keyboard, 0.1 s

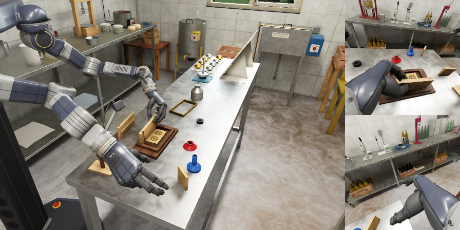R -43 481 475, 64 71 29, 42 0 -91, 96, tips 15 -11 123, 24 105 125, 6 106 125, -10 40 66, -22 39 59. L -78 586 904, -25 72 -65, -94 -3 33, 7, tips 15 -34 124, 24 -55 125, 7 -57 125, -11 -42 56, -22 -42 51. Base. Camera 669, 1 53 85, 100 -1 0

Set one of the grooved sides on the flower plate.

L> d1 f2 x7
